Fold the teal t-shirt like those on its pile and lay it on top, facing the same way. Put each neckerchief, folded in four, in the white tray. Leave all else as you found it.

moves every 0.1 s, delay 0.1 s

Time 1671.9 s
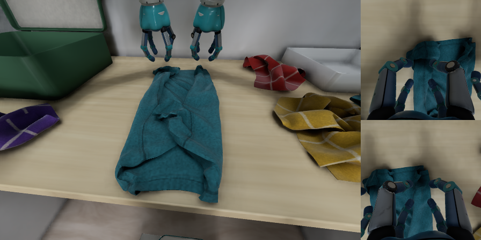C542 R520529365501596527563520425046t500470623i530500623m500529623r470500623e565470294 L486529364505598519577484562049t500532623i532500623m500469623r469500623e428476306 E505542

B503500500
B513500500
B526500500
B532500500
L500500502 B528500500
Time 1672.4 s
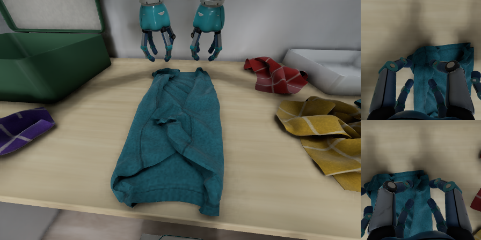C542 R520529365501596528563521425046t500470623i530500623m500529623r470500623e565470294 L486529364505598520577483562049t500532623i532500623m500469623r469500623e428477307 E505542

B515500500
hold
hold
hold
hold
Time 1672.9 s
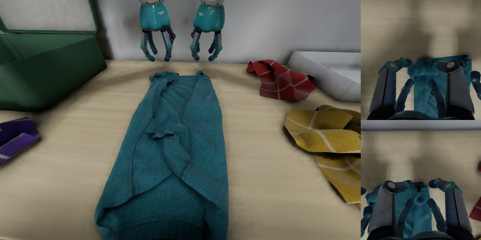C542 R520529365501596528563521425046t500470623i530500623m500529623r470500623e565470294 L486529364505598520577483562049t500532623i532500623m500469623r469500623e428477307 E505542

hold
hold
R500501498499500501500t500501500i498500500m500498500r502500500 L500501498499500500500t500498499i497500499m500503499r503500499
R500504498497500502500t500508498i489500497m500489497r511500497 L499505499497500499500t500492498i489500497m500511497r512500497
R499507496495499503500t500502499i496500499m500496499r503500499 L499507497495500498500t500497499i496500499m500504499r504500499
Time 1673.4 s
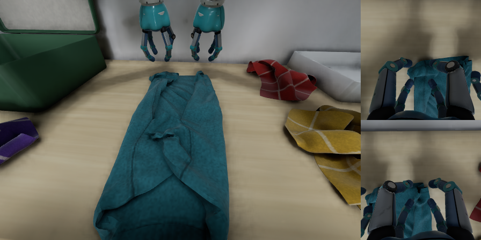C542 R520530364501596527563520425046t500470623i529500623m500529623r470500623e565470294 L486530364505598519577484562049t500531623i531500623m500469623r469500623e428477306 E505542

R498508495494499504500t500509497i488500496m500488496r512500496 L500508496494501498500t500492497i488500496m500512496r512500496
R498510495494500505500t500498502i504500502m500505502r496500502 L500509496494501498500t500502501i503500501m500496501r496500501
R499510495494500505500t500497502i505500502m500506502r496500502 L500509496494500498500m500495502r495500502
R499507496495499504500 L499508497495500499500
R499504497497499502500r497500501 L500505497496500499500
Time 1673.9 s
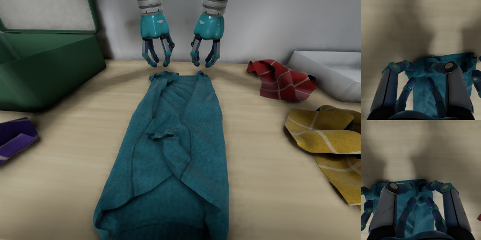C542 R519536362493598516562517424037t500474623i524500622m500524622r475500622e563474293 L486535362509599508577488563039t500527622i525500622m500475622r475500622e430479306 E505542

R499502498498500501500 Li502500501
hold
R500498499
L500499499
hold
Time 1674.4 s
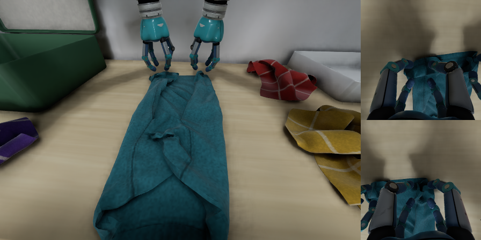C542 R519537361491599512562516423042t500472623i527500623m500528623r473500623e561475293 L486537361510599504577490563043t500529623i529500623m500472623r472500623e432480305 E505542

hold
R500500500 L500500500
R500503501 L501502501499500501500
R500505501501500500500 L501505502498501501500
R500507501 L501507503498500501500
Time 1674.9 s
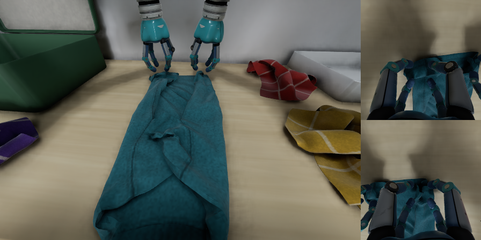C542 R519538362491599513562516423042t500472623i527500623m500528623r473500623e560475293 L486538362509600504577491563043t500529623i529500623m500472623r472500623e433480305 E505542

R501508500 L501508502499500502500
R500509499 L500508501499500502500
R500509500 L500508500
R500508500 L500508499
R500506499 L500507499
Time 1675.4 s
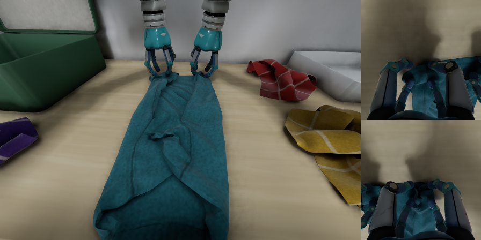C542 R519543362491599513562516424042t500472623i527500623m500528623r473500623e557478292 L486543363507600501577494563043t500529623i529500623m500472623r472500623e439482305 E505542

R500504499 L500504499
L500501499
Lr499500500
hold
hold
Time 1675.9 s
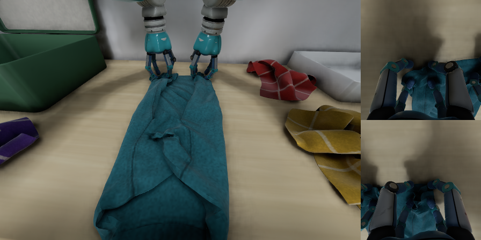C542 R519545363491599513562516423041t500472623i527500623m500527623r473500623e556479291 L486545363507600501577494563043t500529623i529500623m500472623r472500623e440483304 E505542

R500500498t500506500i495500500m500497501r505500500 L500500499t500496500i495500500m500505500r504500500
L500500498
R500500498t500506500i495500500m500496501r505500500 L500500497t500496500i495500500r504500500
R499500497t500506500i495500500m500496501r505500500 L499500497t500496500i495500500m500505500r504500500
R499500497t500506500i495500500m500496500r505500500 Lt500496500i495500500m500505500r504500500
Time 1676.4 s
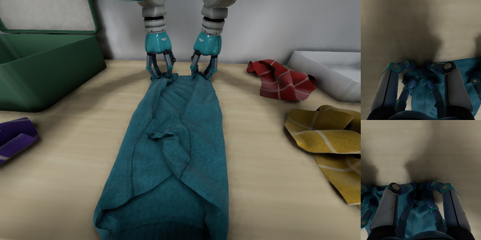C542 R519545362491599513562516424032t500478623i523500623m500523623r477500623e557479292 L487545362507600501577494563035t500525623i525500623m500476623r475500623e439483305 E505542

R499500497t500506500i495500500m500496500r505500500 L499500498t500496500i495500500r504500500
Rt500506500i495500500m500496501r506500500 L499500497t500496500i495500500m500505500r504500500
R499500498t500506500i495500500m500496501r506500500 L499501497t500496500i495500500m500505500r504500500
R499499497t500506500i494500500m500496501r506500500 L499501497t500496500i494500499m500505500r504500500
R500500497t500506499i494500499m500495500r506500499 Lt500496500i494500500m500505500r504500501
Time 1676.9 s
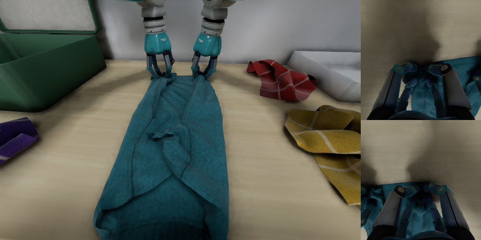C542 R519546361491599513562516424016t500487624i517500624m500516623r483500624e559480292 L486546361507600501577494563023t500519623i518500623m500482623r480500623e438483305 E505542

R500500498t500506499i494500499m500495500r507500499 L499500498t500496500i495500500m500505500
R499500497t500506500i494500500m500495500r507500499 L499500497t500495500i495500500m500505500r504500500
Rt500505500i495500500m500494500r507500499 Lt500495500i494500500m500505500r505500500
Rt500507499i494500499m500494499r503500498 L499501499t500495500i494500500m500506500r505500500
Rt500503498i492500499m500498499 Lt500495500i493500499m500506500r505500500
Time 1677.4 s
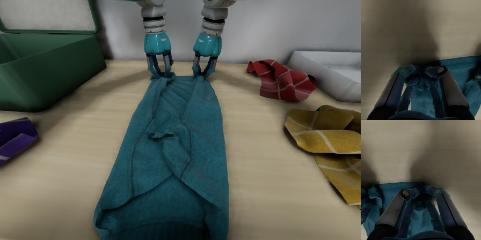C542 R519545360491599514562516424006t500492625i511500625m500512624r487500625e562479292 L486545361507600501577494563011t500513623i512500624m500488624r485500623e436484305 E505542

Ri491500499 Lt500494499i492500498m500507499r503500499
Ri490500500 Lt500493499i490500500m500508499r500500499
Rt500503499i489500499m500497499 Lt500497498i496500498m500509501
Rt500513493i480500486m500482490r517500491 Lm500509500
Rt500522484i467500469m500469477r530500478 Lt500490495i485500493m500514494r509500496
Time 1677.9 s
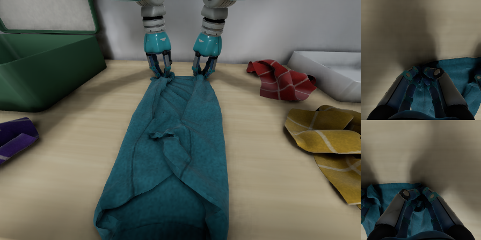C542 R519545360491599514562516424005t500494624i507500628m500512624r487500624e562479292 L486545361507600501577494563004t500511625i508500627m500493626r485500623e436483305 E505542

Rt500529476i460500455m500462465r537500467 Lt500478488i470500481m500525478r524500486
Rt500528477i461500458 Lt500469479i459500466m500535462r535500473
Ri462500460m500463467 Lt500468475i457500459m500537457r536500469
Lm500537460r535500471
R500498499 L500499499i458500460
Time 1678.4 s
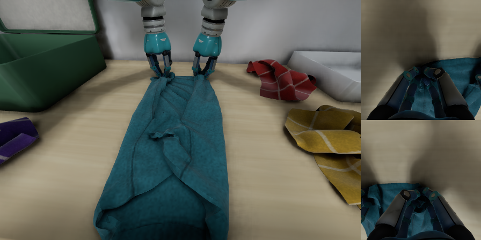C542 R519546360491599514562516424000t500496623i505500625m500509623r490500622e562480292 L486545361507600501577494563001t500511625i506500625m500496625r488500621e436483305 E505542

R500495499501500500500 L500496498501500499500
R500491498502500500500 L500492498503500499500
R500487497503500500500 L500488497504500499500
R500485495503500500500 L499485495504500499500
R500484494503500500500 L499484494504500498500
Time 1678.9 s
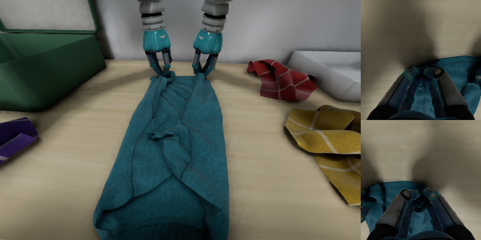C542 R519543359491598516562518424000t500496623i505500625m500509623r490500622e566478293 L486543360508600505577491563001t500511625i506500625m500496625r488500621e432483305 E505542

R499484494 L499485494505500498500
R499485493502501499500 L499485493505500499500r534500472
R499486492503501499500 L499486492504499499500
R500487492 L499487492504499498500
R500489493502500500500 L500490493503500499500
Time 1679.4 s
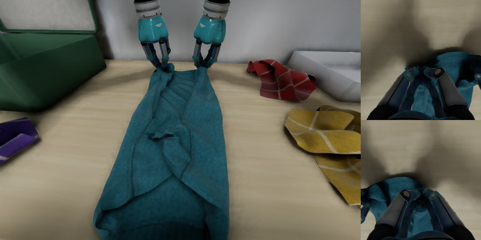C542 R519535356492597521562521425000t500496623i505500625m500509623r490500622e573473293 L486535357511599513577483562001t500511625i506500625m500496625r488500621e423481305 E505542

R499492494 L500492495502500499500
L500494497
R500498498
hold
hold
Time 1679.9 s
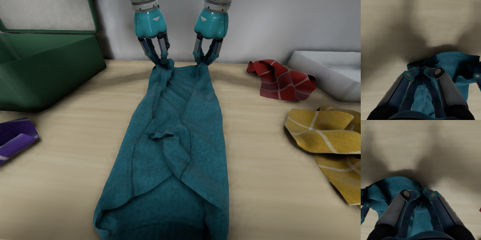C542 R519532354492597523562523425000t500496623i505500625m500509623r490500622e576471293 L486532355512598517576480562001t500511625i506500625m500496625r488500621e419480305 E505542

R500494497501500500500 L500494497501500500500
R499488493502500500500 L499489494503500500500
R499483489503500501500 L499483491504500499500
R500479486503500501500 L499479488504500498500
R500476484504500501500 L499476485504500498500
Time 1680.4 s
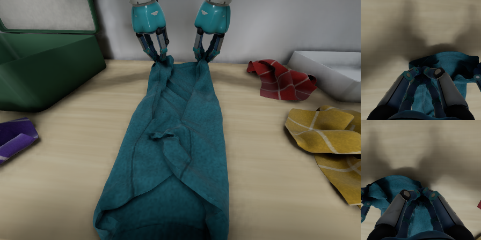C542 R518528352491596525562525426000t500496623i505500625m500509623r490500622e579469293 L485528353513597520576477561001t500511625i506500625m500496625r488500621e416478305 E505542

R499474482505500502500 L498475483505500498500
R499475480505500502500 L498475482506500498500
R500476479504500502500 L499475482506500497500
R499478480504500502500 L499478482505500497500
R499481482504500501500 L499481483504500497500
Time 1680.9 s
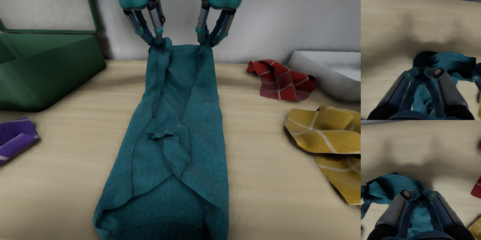C542 R518515342488593534561533428000t500496623i505500625m500509623r490500622e589462291 L485515345517594530575468558001t500511625i506500625m500496625r489500621e408473303 E505542

R499485485503500501500 L499485487503500498500
R500489489502500501500 L499489490502500499500
R500494494 L500494494501500499500
L500497498
hold
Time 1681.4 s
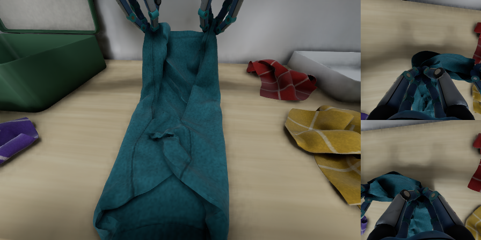C542 R518509336487591538560538430000t500496623i505500625m500509623r490500622e593458290 L484509339521591535573462556001t500511625i506500625m500496625r489500621e404471302 E505542

hold
hold
B498500500
B489500500
R500498498501500500500 L500498498501500500500 B475500500
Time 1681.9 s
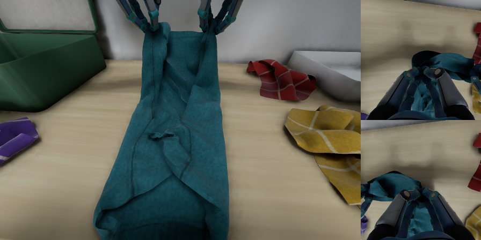C542 R518509336487592538560538430000t500496623i505500625m500509623r490500622e593458290 L484509339521592534573462557001t500511625i506500625m500496625r489500621e404471302 E505542

B462500500
B452500500
B446500500
B442500500
B441500500
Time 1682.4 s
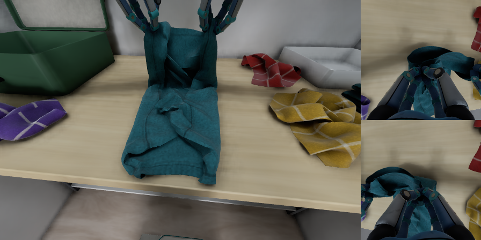C542 R518508336487591539560539430000t500496623i505500625m500509623r490500622e593458290 L484508339521591535573462556001t500511625i506500625m500496625r489500621e404471302 E505542

B445500500
B452500500
B463500500
B475500500
hold
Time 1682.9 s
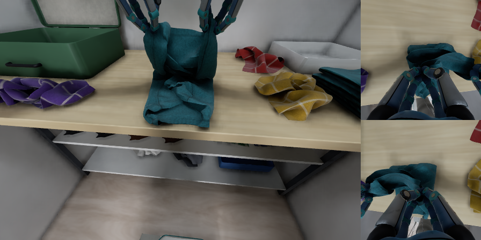C542 R518508336487591539560539430000t500496623i505500625m500509623r490500622e593458290 L484508339521591535573461556001t500511625i506500625m500496625r489500621e404471302 E505542

hold
hold
hold
hold
hold
